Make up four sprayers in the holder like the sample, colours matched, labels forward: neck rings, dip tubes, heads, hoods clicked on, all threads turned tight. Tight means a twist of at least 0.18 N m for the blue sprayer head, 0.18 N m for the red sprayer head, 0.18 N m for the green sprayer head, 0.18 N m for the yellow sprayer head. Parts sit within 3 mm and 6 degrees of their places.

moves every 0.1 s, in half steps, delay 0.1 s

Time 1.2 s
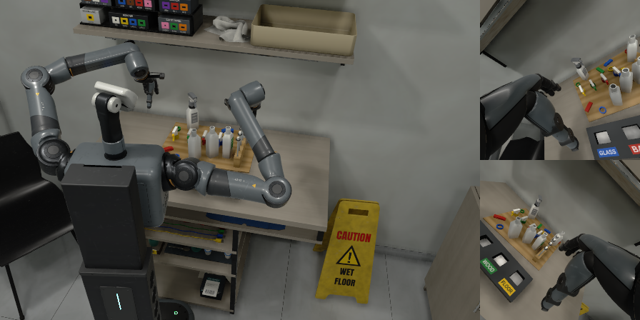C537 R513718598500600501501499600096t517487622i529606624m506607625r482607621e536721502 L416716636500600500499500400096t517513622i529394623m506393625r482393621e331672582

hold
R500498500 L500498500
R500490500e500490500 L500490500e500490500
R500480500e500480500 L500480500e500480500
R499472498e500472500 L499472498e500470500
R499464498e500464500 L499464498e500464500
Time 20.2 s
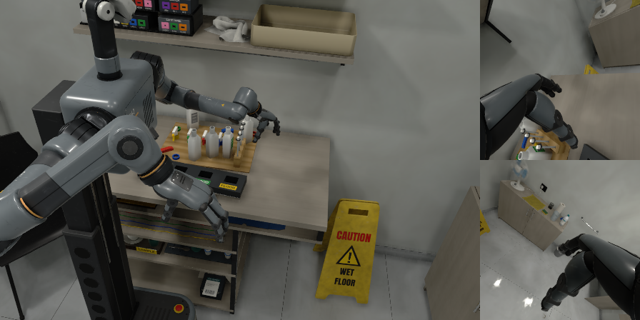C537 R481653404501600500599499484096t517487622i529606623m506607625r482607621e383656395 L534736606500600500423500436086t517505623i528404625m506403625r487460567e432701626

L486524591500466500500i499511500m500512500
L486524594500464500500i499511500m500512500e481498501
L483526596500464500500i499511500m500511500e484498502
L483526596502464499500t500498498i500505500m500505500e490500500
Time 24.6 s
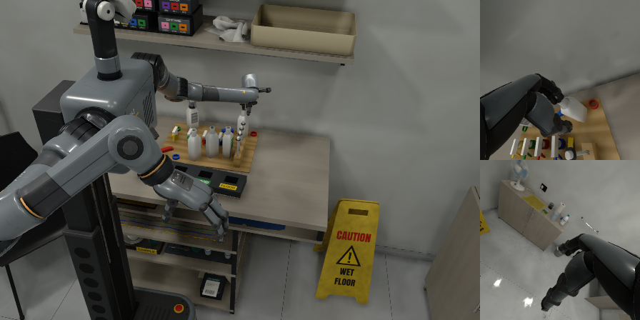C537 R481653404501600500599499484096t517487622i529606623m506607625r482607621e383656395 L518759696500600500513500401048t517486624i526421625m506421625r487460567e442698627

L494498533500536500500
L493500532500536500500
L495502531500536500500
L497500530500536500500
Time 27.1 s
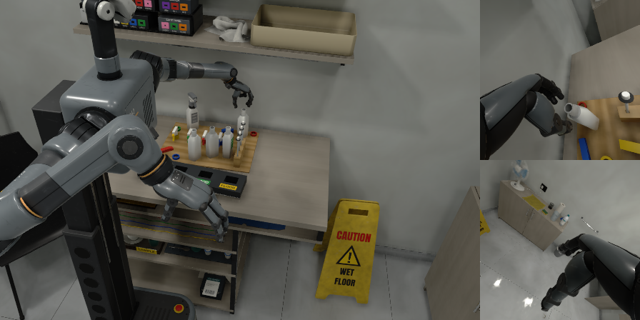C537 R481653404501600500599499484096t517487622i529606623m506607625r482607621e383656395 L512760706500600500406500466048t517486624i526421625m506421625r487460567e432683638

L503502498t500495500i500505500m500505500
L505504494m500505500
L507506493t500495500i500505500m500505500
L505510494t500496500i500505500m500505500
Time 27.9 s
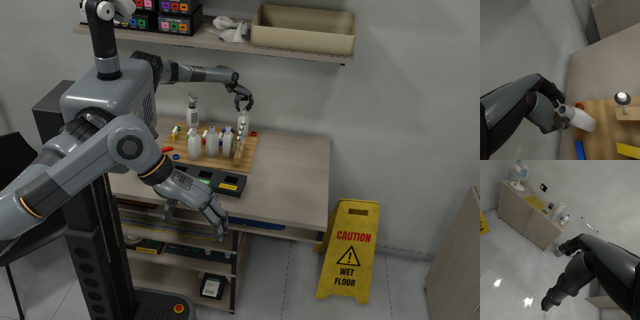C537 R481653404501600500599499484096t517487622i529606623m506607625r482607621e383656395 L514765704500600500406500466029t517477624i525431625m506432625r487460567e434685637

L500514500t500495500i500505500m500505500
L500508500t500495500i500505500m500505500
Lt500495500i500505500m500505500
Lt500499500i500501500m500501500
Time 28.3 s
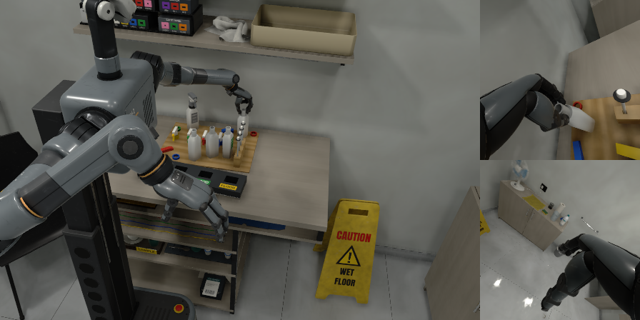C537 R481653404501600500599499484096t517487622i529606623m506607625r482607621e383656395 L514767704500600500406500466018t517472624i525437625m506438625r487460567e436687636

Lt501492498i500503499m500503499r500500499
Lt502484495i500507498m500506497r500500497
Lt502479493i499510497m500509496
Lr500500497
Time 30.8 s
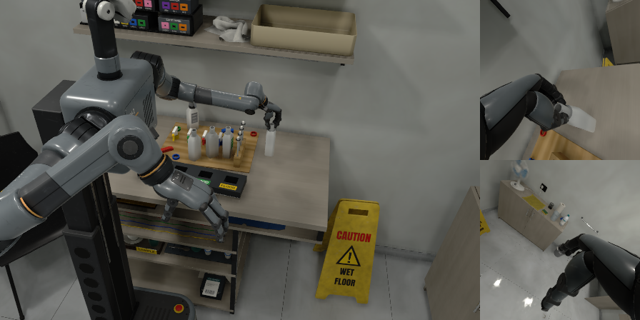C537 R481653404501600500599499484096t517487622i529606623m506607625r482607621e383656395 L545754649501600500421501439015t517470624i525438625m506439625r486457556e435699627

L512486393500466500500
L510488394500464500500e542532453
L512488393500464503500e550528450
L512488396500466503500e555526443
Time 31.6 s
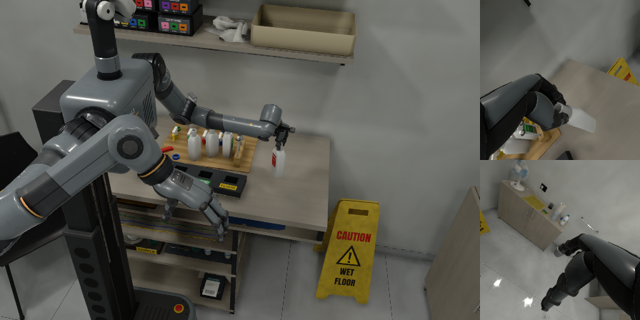C537 R481653404501600500599499484096t517487622i529606623m506607625r482607621e383656395 L550748604501600500462500407015t517470624i525438625m506439625r486457556e454712604

L502496472500490503500
hold
hold
hold
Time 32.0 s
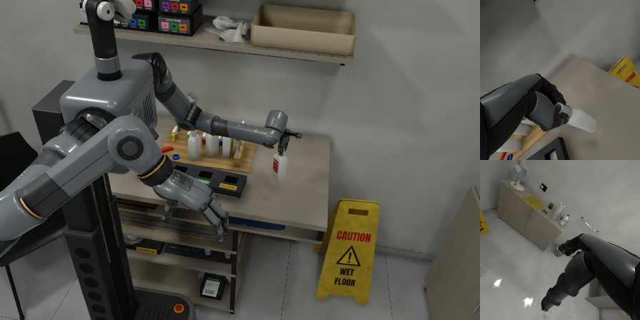C537 R481653404501600500599499484096t517487622i529606623m506607625r482607621e383656395 L551747596500600500470500404015t517470624i525438625m506439625r486457556e458713599

L500500500
hold
B497500500
B486500500
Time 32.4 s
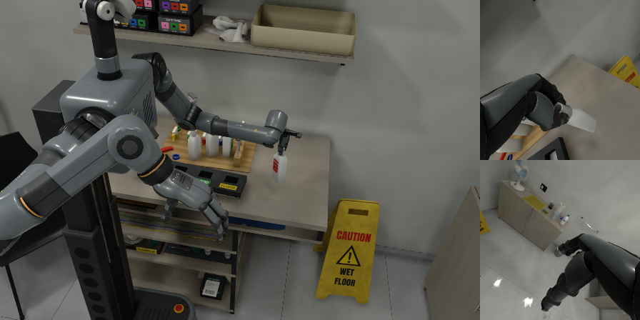C537 R481653404501600500599499484096t517487622i529606623m506607625r482607621e383656395 L551747596500600500470500405015t517470624i525438625m506439625r486457556e458713599

B472500500
B459500501
B449500502
B441500503
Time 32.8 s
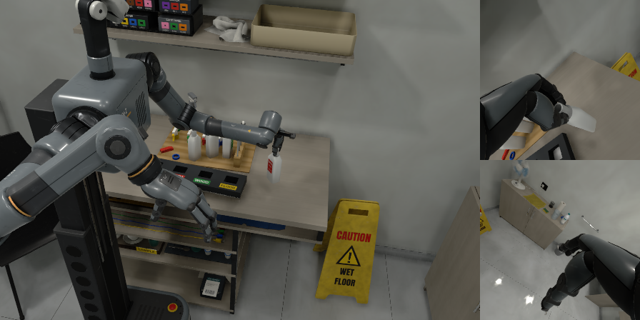C537 R473654405500600500599500483096t517487622i529606623m506607625r482607621e372656397 L543748597499600500470500405015t517470624i525438625m506439625r486457556e448713600

B439499503
B441499502
B447500500
B456500498
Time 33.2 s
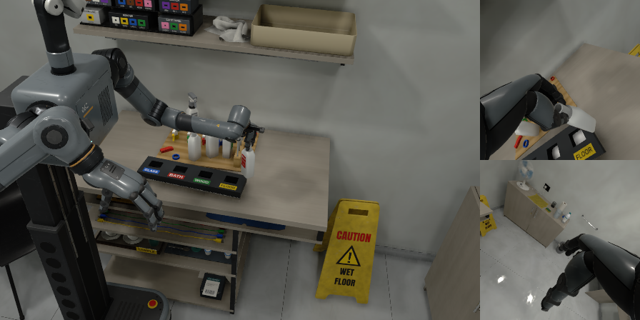C537 R445653410501600500599499484096t517487622i529606623m506607625r482607621e348656401 L514747603500600500471500404015t517470624i525438625m506439625r486457556e422713605

Lt501481494i499510497m500511495 B469500499
B483500500
hold
hold
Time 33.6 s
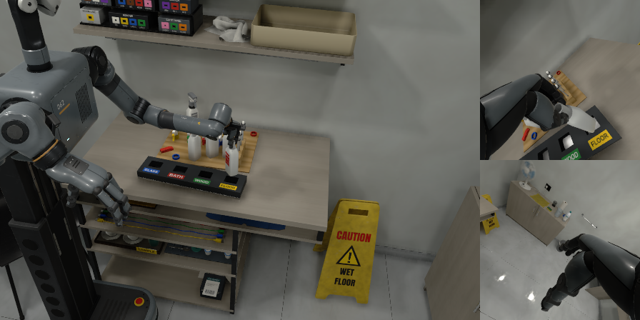C537 R430653413502600500599498484096t517487622i529606623m506607625r482607621e333656404 L500746605500600500470500405015t517470624i525438625m506439625r486457556e408713607

hold
hold
hold
hold
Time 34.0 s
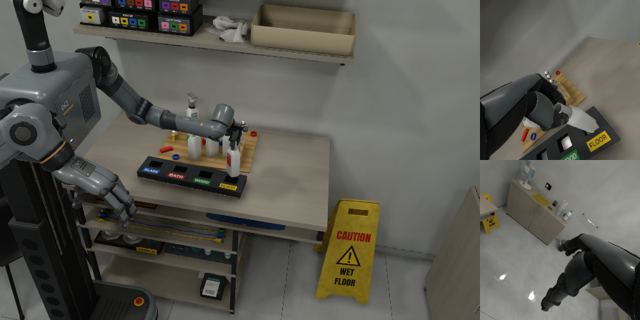C537 R433654412501600500599499484096t517487622i529606623m506607625r482607621e334656403 L502748605499600500470500405015t516470624i525438625m506439625r486457556e409713607

hold
hold
hold
hold
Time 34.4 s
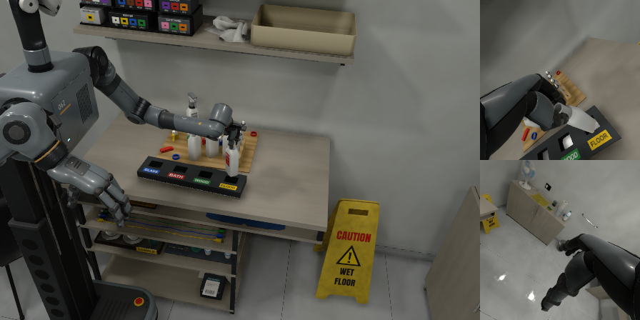C537 R431653412501600500599499484096t517487622i529606623m506607625r482607621e333656404 L501747604500600500470500405015t516470624i525438625m506439625r486457556e409713607

L503514500500490500500
L504528502500480500500
L513544508502470499500
L519548513502464499500
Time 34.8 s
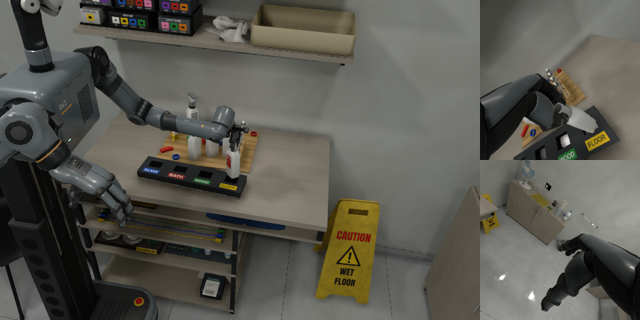C537 R431653412501600500599499484096t517487622i529606623m506607625r482607621e333656404 L502751605500600500480500402015t516470624i525438625m506439625r486457556e412713603

L517534510501462502500
L506512505500462500500
L496496501500462500500
L490490497500462500500
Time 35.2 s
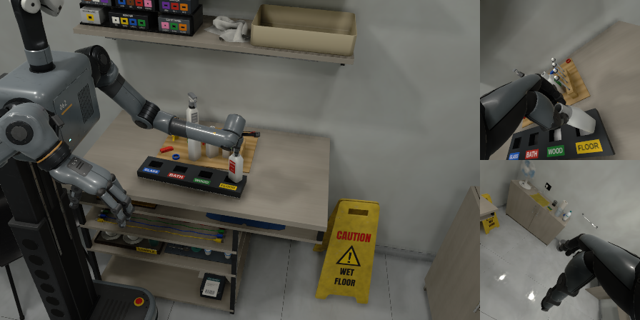C537 R432653412501600500599499484096t517487622i529606623m506607625r482607621e333656404 L505757607499600500508500400015t516470624i525438625m506439625r486457556e419711596

L489486495502462499500
L491486494501460502500
L492488496501460502500
L493494493500464500500e520492446
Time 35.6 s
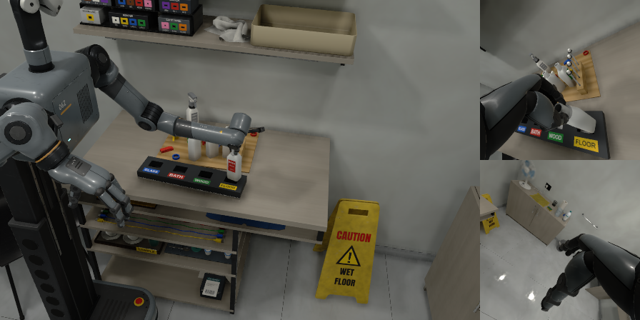C537 R431653412501600500599499484096t517487622i529606623m506607625r482607621e333656404 L503755606499600501533501406015t516470624i525438625m506439625r486457556e423709591

L492506496500472500500e513496446
L491514494500480500500
L494508499
hold
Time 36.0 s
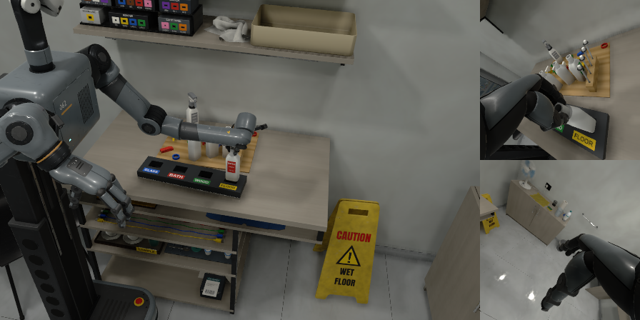C537 R432654412501600500599499484096t517487622i529606623m506607625r482607621e333656404 L502756605499600500554501416015t516470624i525438625m506439625r486457556e426708583

L500500500501500502500
L500500500
hold
L500498500
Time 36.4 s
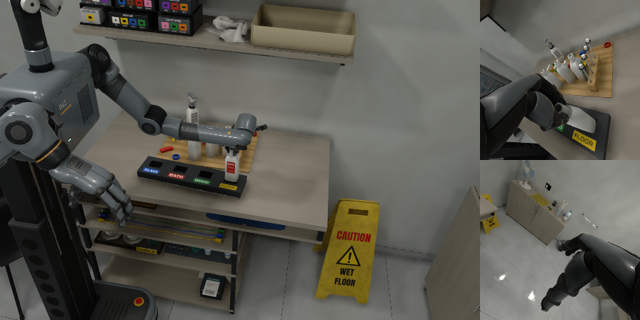C537 R432653412501600500599499484096t517487622i529606623m506607625r482607621e333656404 L501756605498600501554502416015t516470624i525438625m506439625r486457556e427707582

L502488506499506498500
L504478517499514498500
L508482529500524500500
L510494537500534500500
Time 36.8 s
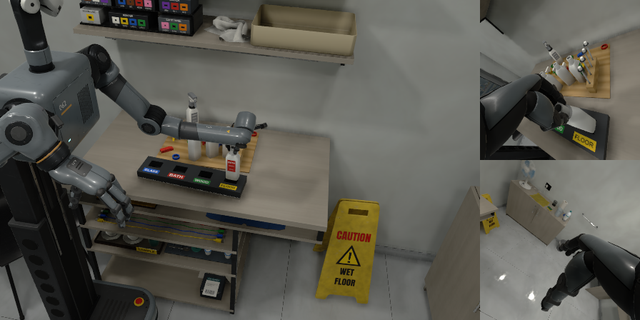C537 R432653412501600500599499484096t517487622i529606623m506607625r482607621e333656404 L502753607499600500548501412015t516470624i525438625m506439625r486457556e425708585

L510500542500538500500
L507500541500538500500
L506498540500538500500
L505496541500536500500
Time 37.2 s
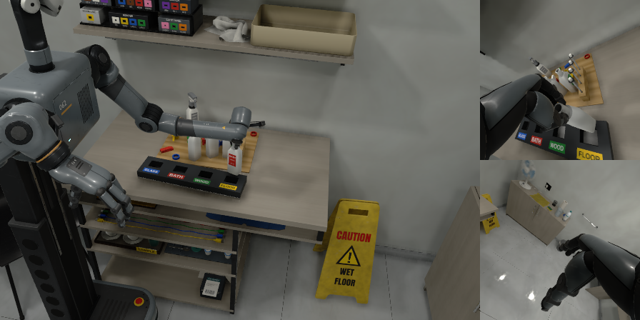C537 R432653412501600500599499484096t517487622i529606623m506607625r482607621e333656404 L504753616499600501522501402015t516470624i525438625m506439625r486457556e420711593

L495486541499536498500
L485476540499536498500
L483482542499528498500
L488494535499520498500
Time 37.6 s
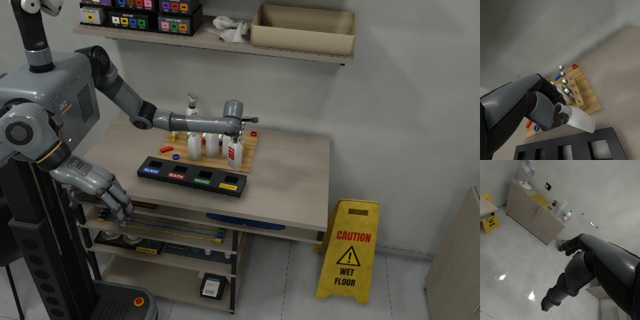C537 R432653412501600500599499484096t517487622i529606623m506607625r482607621e333656404 L503750623499600500498500400015t516470624i525438625m506439625r486457556e413713600

L495500521
hold
hold
hold
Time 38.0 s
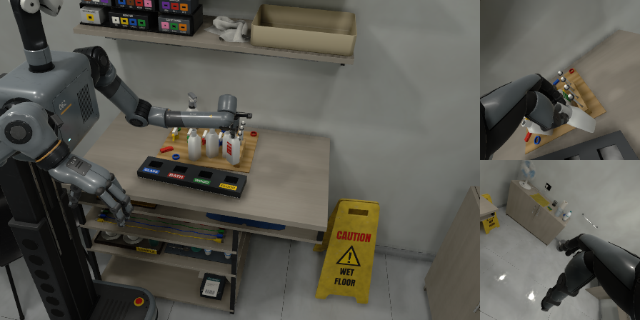C537 R432653412501600500599499484096t517487622i529606623m506607625r482607621e333656404 L502749628500600500489500401015t516470624i525438625m506439625r486457556e409714604

hold
hold
L498500501
hold
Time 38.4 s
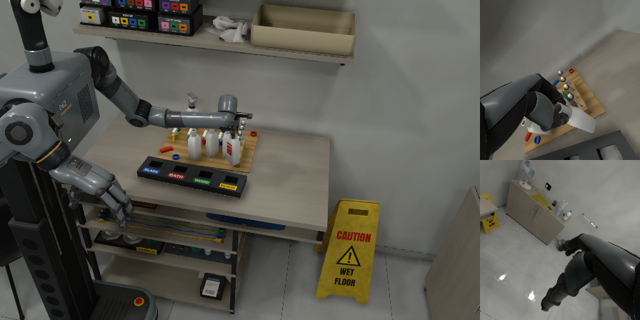C537 R432653412501600500599499484096t517487622i529606623m506607625r482607621e333656404 L502749628500600500489500401015t516470624i525438625m506439625r486457556e409714604

hold
hold
L497492495500494500500m500512494
L491484491500484500500
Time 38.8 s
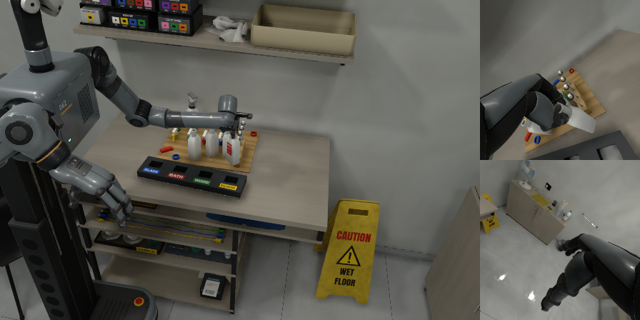C537 R432653412501600500599499484096t517487622i529606623m506607625r482607621e333656404 L502750628500600500490500401015t516470624i525438625m506439625r486457556e409714604

L490476485500476500500
L488472484501470502500
L489472481500466500500
L489472481500466500500
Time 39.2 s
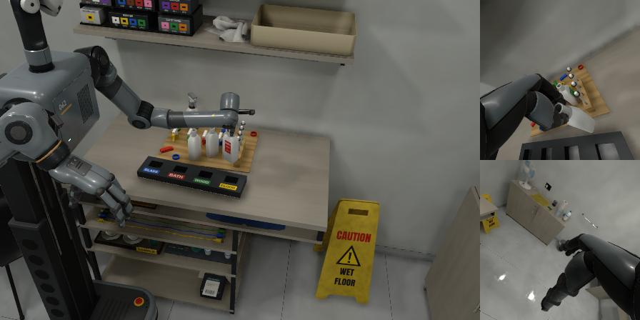C537 R432653412501600500599499484096t517487622i529606623m506607625r482607621e333656404 L499744624500600500512500401015t516470624i525438625m506439624r486457556e414713599

L490470483500466500500e526494464
L488470484500466500500e533496425
L487474482500468500500e534492400
L486478480500470503500e533484405
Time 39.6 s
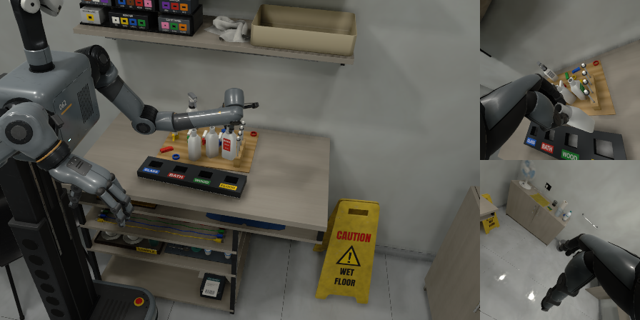C537 R432653413501600499599499484096t517487622i529606623m506607625r482607621e333656404 L497737621501600500537499407015t516470624i525438625m506439624r486457556e420712585

L491482484501476502500e529482430
L493488490501482502500e519486454
L495494496e511492477
hold
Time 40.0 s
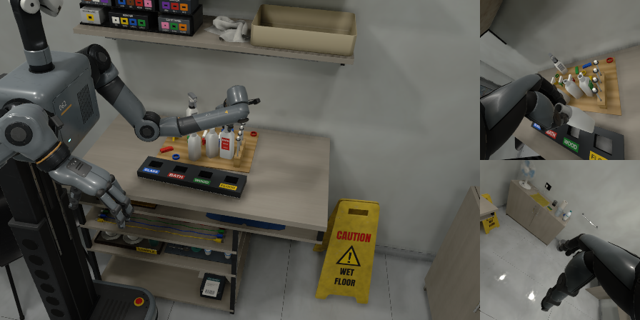C537 R432654412501600500599499484096t517487622i529606623m506607625r482607621e333656404 L495735619500600500549500413015t516470624i525438625m506439624r486457556e424709575

hold
L501498502
hold
hold
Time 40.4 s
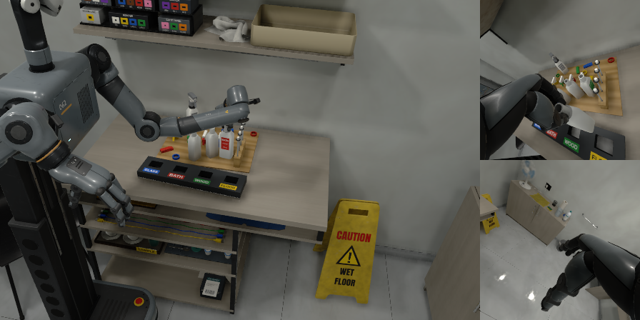C537 R432653412501600500599499484096t517487622i529606623m506607625r482607621e333656404 L495735619500600500549500413015t516470624i525438625m506439624r486457556e424709574

hold
L502498499
hold
hold
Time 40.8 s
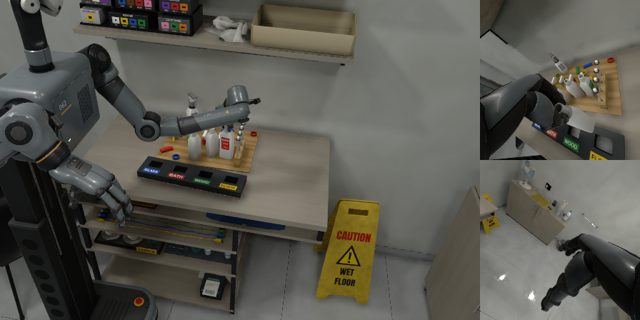C537 R432653412501600500599499484096t517487622i529606623m506607625r482607621e333656404 L495734619500600500549500413015t516470624i525438625m506439624r486457556e424709574

hold
L474504501500498500500
L446510504e460524482
L422518504501496502500e443532475
L406522503
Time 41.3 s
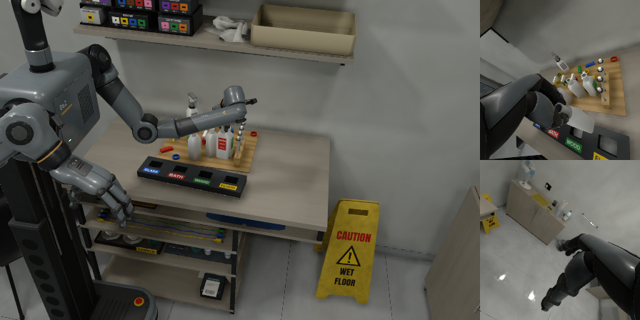C537 R432653412501600500599499484096t517487622i529606623m506607625r482607621e333656404 L488736619500600500550500413015t516470624i525438625m506439624r486457556e417713571

L399528503500496503500
L400534505500496503500e414532493
L406542506501496504500e410530505
L407546505501496504500e406526513
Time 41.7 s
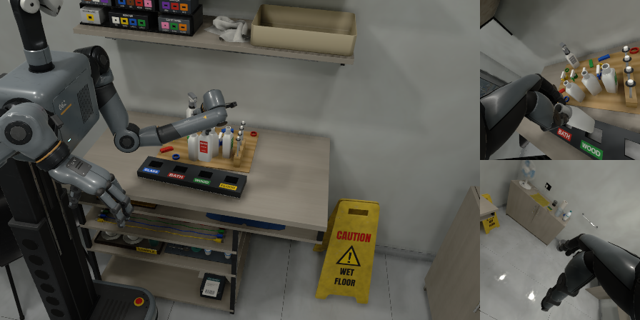C537 R432653412501600500599499484096t517487622i529606623m506607625r482607621e333656404 L469741620499600500552501415015t516470624i525438625m506439624r486457556e403719568

L410550505500496503500e404520520
L417550505501496502500e407514527
L434540503501496502500e424506527
L452528502e446502521
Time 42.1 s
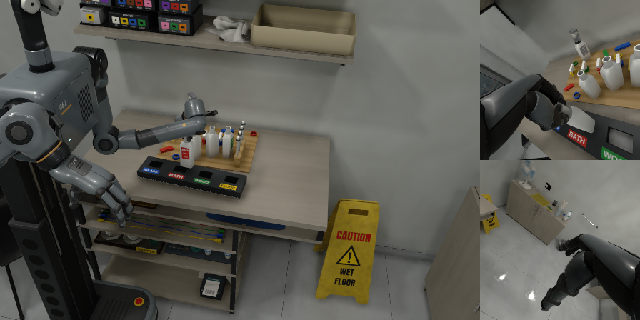C537 R432653412501600500599499484096t517487622i529606623m506607625r482607621e333656404 L448753621497600501555503416015t516470624i525438625m506439624r486457556e378724574

L476516500e472500513
hold
hold
hold
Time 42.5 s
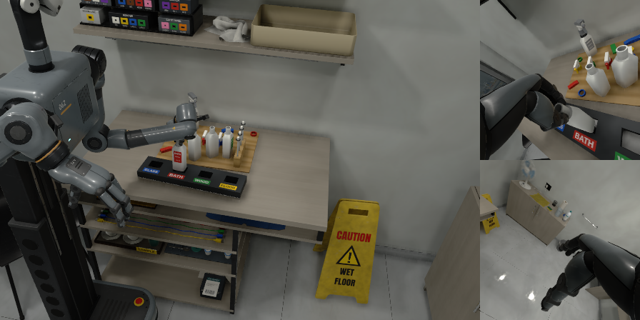C537 R432653412501600500599499484096t517487622i529606623m506607625r482607621e333656404 L444756621497600501555502417015t516470624i525438625m506439624r486457556e375724575

hold
L498502504499498498500
L496504508499498496500e491500511
L496506505e488500518
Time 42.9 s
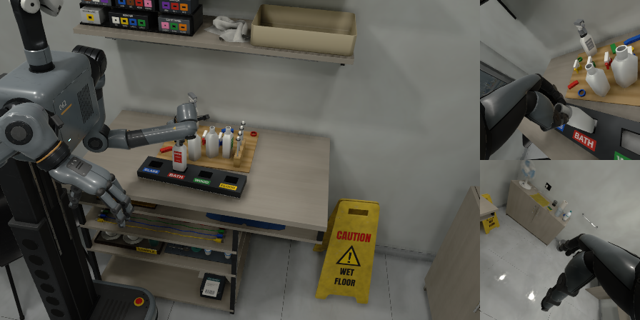C537 R432653412501600500599499484096t517487622i529606623m506607625r482607621e333656404 L444756621498600500556502417015t516470624i525438625m506439624r486457556e374724576

L500508503e491500519
L500510500e494500516
L500510500e494500516
L500510500e495500513
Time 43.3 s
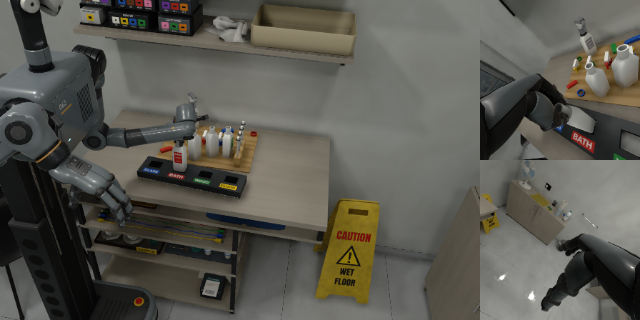C537 R432653412501600500599499484096t517487622i529606623m506607625r482607621e333656404 L443758622499600501556501417015t516470624i525438625m506439624r486457556e373724579

L500510500e495500513
L500512500
L500512500
L500512500
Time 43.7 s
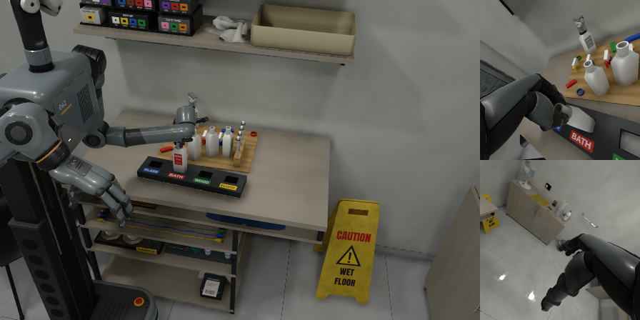C537 R432653412501600500599499484096t517487622i529606623m506607625r482607621e333656404 L443760622499600501556501417015t516470624i525438625m506439624r486457556e372724582

L500510500
L500510500
L500510500
L500512500
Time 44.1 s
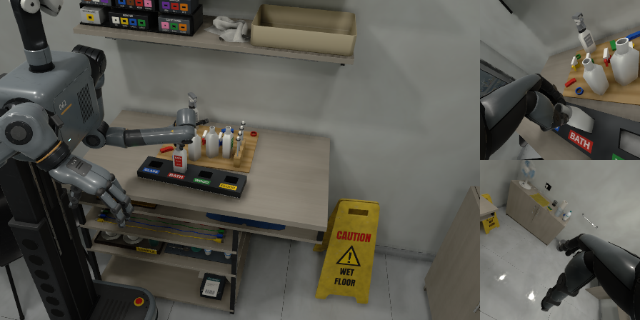C537 R432653412501600500599499484096t517487622i529606623m506607625r482607621e333656404 L444762622499600501556501417015t516470624i525438625m506439624r486457556e372724581

L498512501
L500510500e496500508
L500510500e495500513
Le497500510
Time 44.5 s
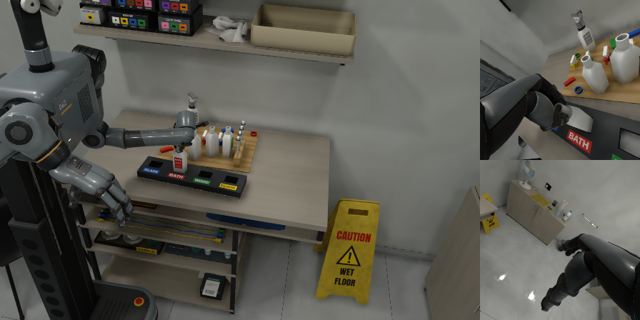C537 R432653412501600500599499484096t517487622i529606623m506607625r482607621e333656404 L444765622499600501556501417015t516470624i525438625m506439624r486457556e371724582

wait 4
L500502500
hold
hold
Lt502485496i500508498m500508496
Lt501495499i500503499m500503499
Lt500501500i500499500m500499500
Lt500501500i500499500m500499500
Lt500501500i500498500m500498500
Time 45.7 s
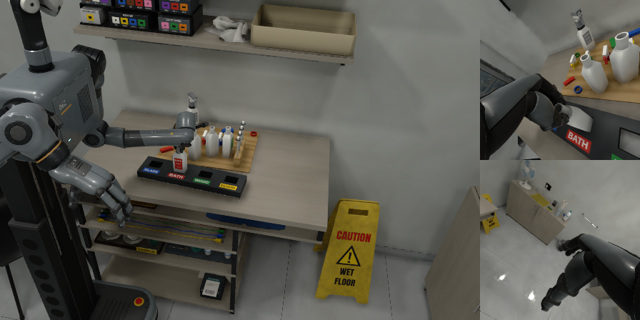C537 R432653412501600500599499484096t517487622i529606623m506607625r482607621e333656404 L443766622499600501556501417018t517472624i525437625m506438625r486457556e371724583

L498502501t500502500i500498500m500498500
Lt500505500i501494500m500493500r500501502
Lt500510500i501489500m500488500r500501505
Lt500512500i501486500m500486500r500501505
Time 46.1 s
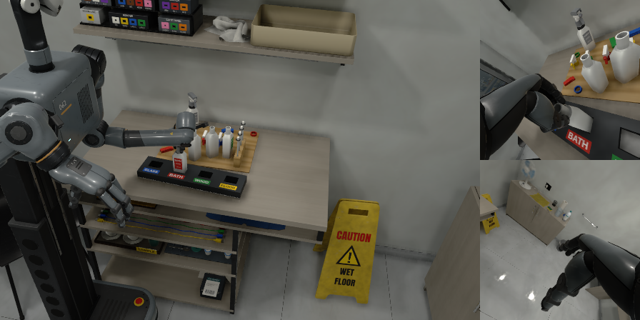C537 R432653412501600500599499484096t517487622i529606623m506607625r482607621e333656404 L443766622499600501556501417026t517475624i525433625m506433625r487458557e371724583

Li501490500r500501505
Lr500501505
Lr500501505
hold
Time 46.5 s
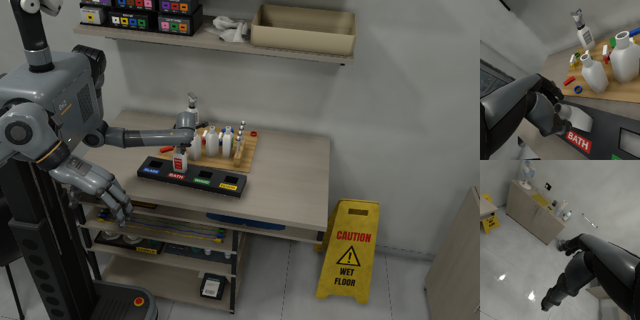C537 R432653412501600500599499484096t517487622i529606623m506607625r482607621e333656404 L443766622499600501556501417048t516485624i526421625m506421625r487459564e371724583

hold
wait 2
L501494502
L505472504500502500500
L513452511500504500500
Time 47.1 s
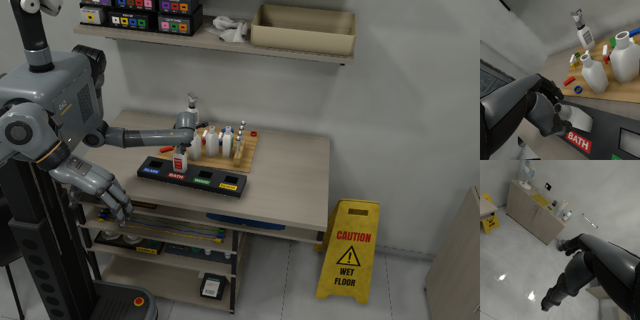C537 R432653412501600500599499484096t517487622i529606623m506607625r482607621e333656404 L443766622499600501556501417048t516486624i526421625m506421625r487459566e371724583

L540458533500516500500
L569476559500530500500
L584488573500536500500
L588494575500538500500
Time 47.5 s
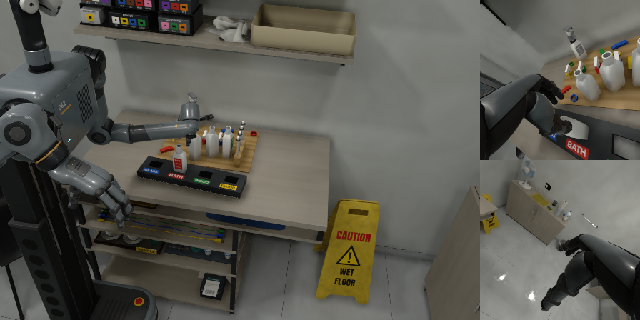C537 R431653412501600500599499484096t517487622i529606623m506607625r482607621e333656404 L451758629499600501545501411048t516486624i526421625m506421625r487459566e377724589

L588496575499538498500
L587494573500538497500
L587494570500538497500
L588498568500538497500
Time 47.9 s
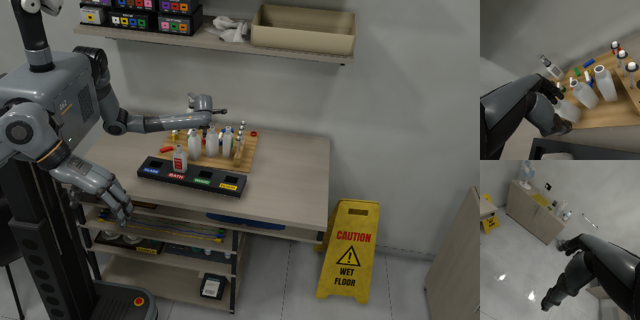C537 R432653412501600500599499484096t517487622i529606623m506607625r482607621e333656404 L473756646499600501516501401048t516486624i526421625m506421625r487459566e391719604

L591506563499532498500
L590514551499524498500
L575514540499518498500
L552514532500512497500
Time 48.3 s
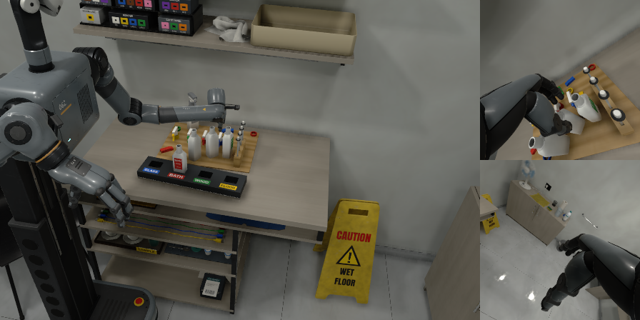C537 R432653412501600500599499484096t517487622i529606623m506607625r482607621e333656404 L489758657499600500496500400048t516486624i526421625m506421625r487459566e402714609

L524508517
hold
L499500498
hold
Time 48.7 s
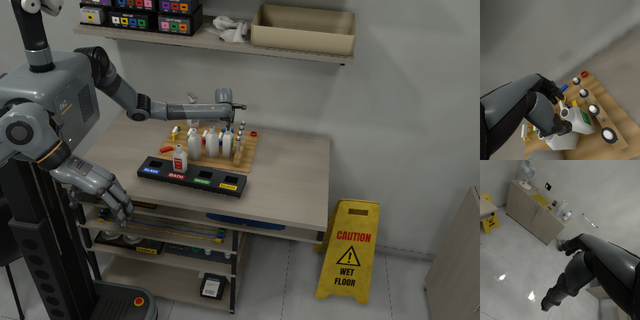C537 R432653412501600500599499484096t517487622i529606623m506607625r482607621e333656404 L497759662500600500491500400048t516486624i526421625m506421625r487459566e407711611

Lt500496500i500503500m500503500
L500508500t500494500i499505500m500505500
L500512500i499505500m500505500
L497518500500502500500t500495500i499506500m500505500
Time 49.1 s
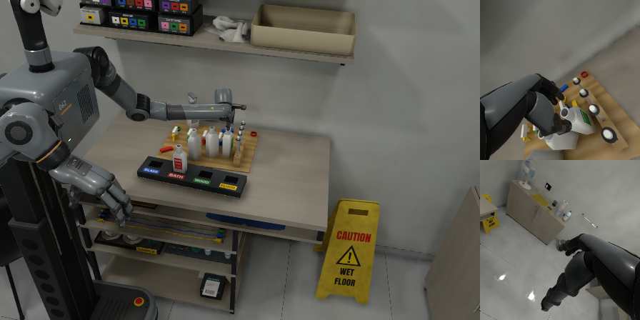C537 R432653412501600500599499484096t517487622i529606623m506607625r482607621e333656404 L497760662500600500491500400041t516482624i526424625m506425625r487459566e407711611

L499522498t500495500i499506500m500505500
L497524500t500495500i499506500m500505500
L500520500t500495500i499506500m500505500
L500514500t500495500i499506500m500505500
